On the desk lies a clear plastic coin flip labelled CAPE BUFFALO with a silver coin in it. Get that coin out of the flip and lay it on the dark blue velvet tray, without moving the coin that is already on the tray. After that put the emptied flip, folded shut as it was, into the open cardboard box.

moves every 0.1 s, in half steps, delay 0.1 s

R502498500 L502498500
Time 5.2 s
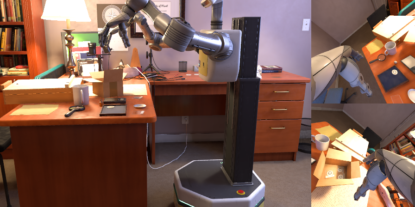C515 R435533740500600500400500493104t509490633i525612635m507613635r489613631e502530805 L451522610500600500600500507104t509510633i525388635m506387635r489387631e522510545

R502494500 L502494500
R502482500e498486498 L502484500e496488502
R504468500e498472498 L502470500e498472502
R504456500e496464496 L504456500e496464502
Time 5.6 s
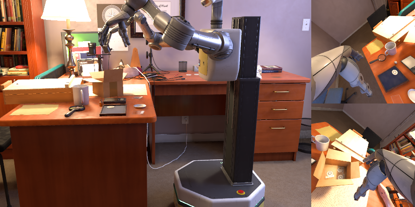C515 R435531740500600500400500493104t509490633i525612635m507613635r489613631e502528805 L451520610500600500600500507104t509510633i525388635m506387635r489387631e522508545

R504450500e496458496 L504450500e494460504
R502448500e496454496 L502448500e496456504
R502460500e498464498 L502460500e496464502
R502462500e498466498 L502460500e496464502
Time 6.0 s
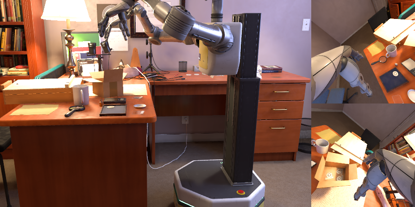C515 R435520740500600500400500493104t509490633i525612635m507613635r489613631e502519805 L451509610500600500600500507104t509510633i525388635m506387635r489387631e522499545

R502460500e498462498 L502460500e498462502
R502462500e498466498 L504462500e498466502
R502466500e498470496 L504466500e496472502
R502462500e498466498 L502464500e496468502
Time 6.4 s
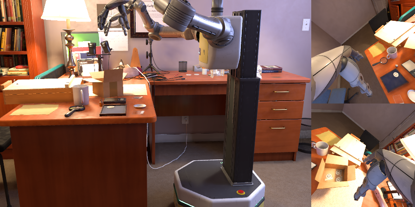C515 R435512740500600500400500493104t509490633i525612635m507613635r489613631e502511805 L451501610500600500600500507104t509510633i525388635m506387635r489387631e522491545

R502464500e498466498 L502464500e498466500
R504462500e498466498 L504460500e496464502
R504464500e498466498 L504462500e498464500
R502472500e500472500 L502474500e498470500
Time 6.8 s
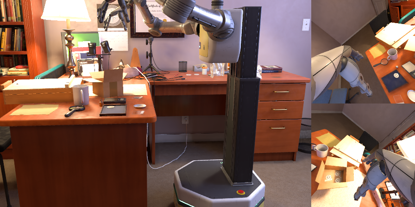C515 R435504740500600500400500493104t509490633i525612635m507613635r489613631e502503805 L451493610500600500600500507104t509510633i525388635m506387635r489387631e522483545

R502488500 L502490500
hold
hold
L502496500
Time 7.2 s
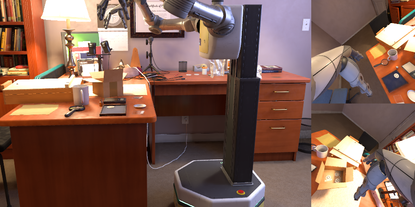C515 R435502740500600500400500493104t509490633i525612635m507613635r489613631e502499805 L451491610500600500600500507104t509510633i525388635m506387635r489387631e522479544

hold
hold
Ri499500500m500493500r500499500
Ri496500500m499472494r499479500
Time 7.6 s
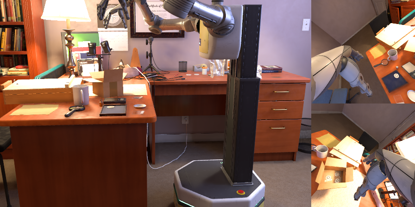C515 R435502740500600500400500493104t509490633i525612635m507613635r489613631e502499805 L451491610500600500600500507104t509510633i525388635m506387635r489387631e522479544

Ri493500500m499446474r499445485
Ri493500499m500445451r500437458
Rr501456444
Ri498502499r502484457
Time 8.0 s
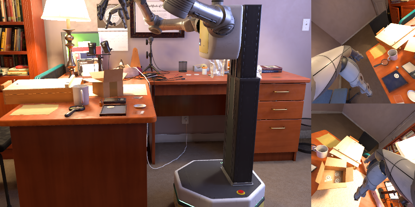C515 R435502740500600500400500493078t509490633i518610635m505558609r488559615e502499805 L451491610500600500600500507104t509510633i525388635m506387635r489387631e522479544

hold
Rm500499494r501500494
hold
Lt502489503i501492497m500496500r500499500
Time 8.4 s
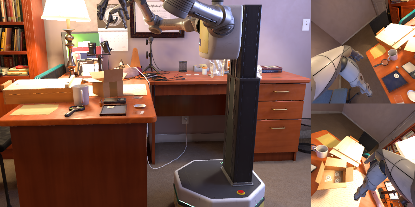C515 R435502740500600500400500493072t509490633i517609635m506547583r490543572e502499805 L451491610500600500600500507104t509510633i525388635m506387635r489387631e522479545

Lt507457505i502478489m500482497r499491498
Lt513421494i503466478m499466490r497476490
Lt518407473i503468475m498458480r495471485
Lt515428466i502478481m498471483r494470480
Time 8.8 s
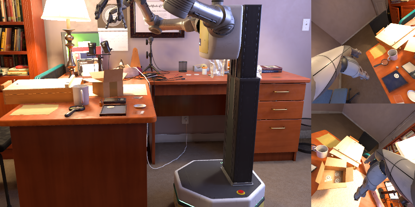C515 R435502740500600500400500493072t509490633i517609635m506547581r490543572e502499805 L451491610500600500600500507086t515470638i527368625m506368632r488376629e522479545

Li501490490m499485488
Li500495495m500492492r497490490
Lt502493493i500497496r499495495
hold
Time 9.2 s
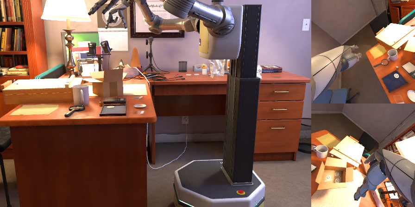C515 R435502740500600500400500493072t509490633i517609635m506547581r490543572e502499805 L451491610500600500600500507041t530399605i528347607m505336612r481346608e522479545

R502502496500498500500
R500514486498494500500 Lr500499499
R498530472494488498500 Lr500498498
R496546456490482496500e494532490
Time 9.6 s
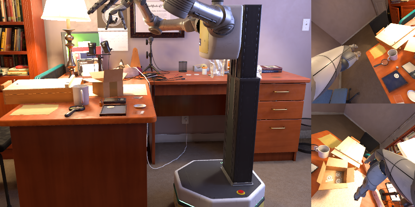C515 R435504738500600499401500489072t509490633i517609635m506547581r490543572e502500805 L451491610500600500600500507039t530395601i529345605m505335610r481343605e522479545

R496562442486476496500e496540490
R500576428480472496500e498554488
R508588414476468496500e500568484
R516596402470464496500e502576480
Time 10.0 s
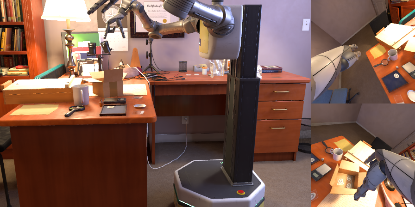C515 R434517726505599490404502474072t509490633i517610635m506547581r490543572e501509803 L451491610500600500600500507039t530395601i529345604m505335610r481343605e522479544

R526600390464462496500e508586478
R538602382458462498500e516600474
R550598378450464500500e526608470
R562590374444468500500e536614468
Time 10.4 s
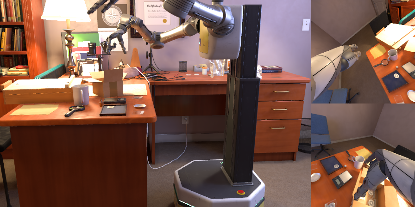C515 R441541698515592465416492446072t509490633i517610635m506547581r490543572e502526798 L451491610500600500600500507039t530395601i529345604m505335610r481343605e522479544

R574576376438474500500e546616464
R580562382430480502500e560620460
R582546394426490502500e572618456
R580530406424500502500e584614450
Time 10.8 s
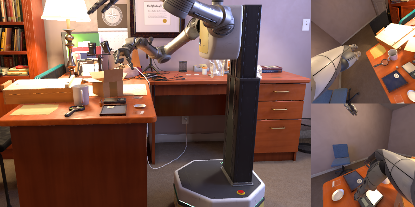C515 R457555671524567430427464441072t509490633i517610635m506547581r490543572e512551791 L451491610500600500600500507039t530395601i529345604m505335610r481343605e522479545

R574514424424512502500e594608446
R568504444424524500500e604600444
R560498464426534498500e608590440
R548496486430544494500e614576436
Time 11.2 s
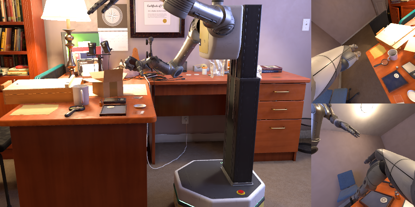C515 R471556655513520403423440477072t509490633i517610635m506547581r490543572e532574780 L451491610500600500600500507039t530395601i529345604m505335610r481343605e522479545

R538500506436552490500e614562436
R534506524442558486500e614550434
R532514540450564482500e616538430
R532526552456566476500e614528428
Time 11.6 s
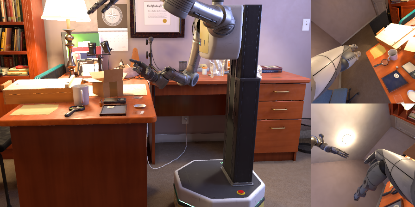C515 R477555657473476407422449535072t509490633i517610635m506547581r490543572e558588766 L451491610500600500600500507039t530395601i529345604m505335610r481343605e522479545

R534536558462566472500e608518428
R538542560470566470500e602510428
R544548558476562468500e594502430
R550550556480558466500e584494434
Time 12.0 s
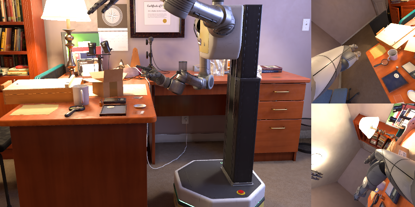C515 R483563671428467439443478579072t509490633i517610635m506547581r490543572e583593751 L451491610500600500600500507039t530395601i529345604m505335610r481343605e522479545

R554550552482554466500e574490438
R554546544486548468500e564488442
R552540536490540470500e554486448
R548534530492534472500e544486456
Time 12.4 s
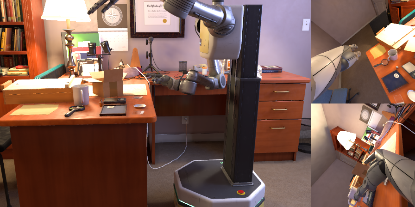C515 R493574683405484474474498597072t509490633i517610635m506547581r490543572e600591739 L451491610500600500600500507039t530395601i529345604m505335610r481343605e522479545

R542528524494528476500e534488464
R534520516494522482500e524490472
R522512512496514490500
R512506506498506496500
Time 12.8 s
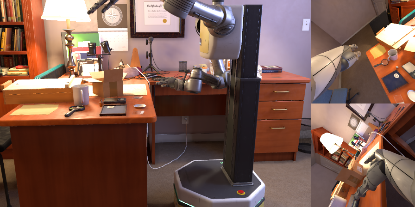C515 R500580688400498492492505600072t509490633i517610635m506547581r490543572e608588732 L451491610500600500600500507039t530395601i529345604m505335610r481343605e522479545

R504502504500502498500
R502498502
hold
hold
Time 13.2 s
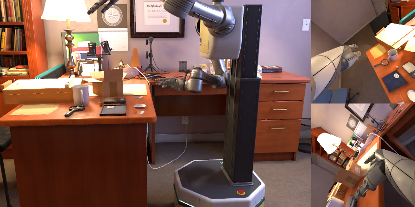C515 R502581688400500494494505600072t509490633i517610635m506547581r490543572e609587731 L451491610500600500600500507039t530395601i529345604m505335610r481343605e522479545

hold
hold
R502498504
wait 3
L502500504
L498512512496506500500
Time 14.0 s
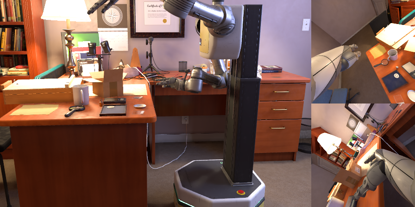C515 R502581689400500494494506600072t509490633i517610635m506547581r490543572e609587731 L451491610500600500600500507039t530395601i529345604m505335610r481343605e522479545

R502498502 L492538528490518500500e488510508
L488572546482532498500e480514514
L488602566474548498500e472524518
L496628582470562498500e466530524
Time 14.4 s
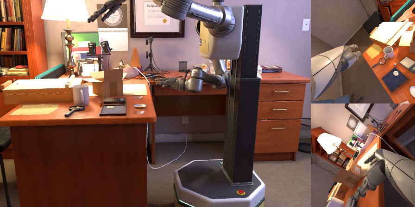C515 R502581689400500494494505600072t509490633i517610635m506547581r490543572e609587731 L449503616501599490599498489039t530395601i529345604m505335610r481343605e519481547

L510650590468572498500e464530530
L530664596468582496500e464534530
L550668594470586496500e464538534
L568660588476588496500e470540528
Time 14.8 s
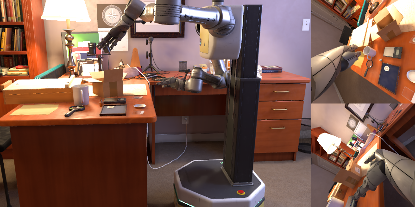C515 R502581689400500494494506600072t509490633i517610635m506547581r490543572e609587731 L450532632493595470583489446039t530395601i529345604m505335610r481343605e511487553

L582644578482584494500e474538528
Re498498500 L586620562486574494500e478530524
L578594546490560496500e484526520
L562564532496544496500e490520514
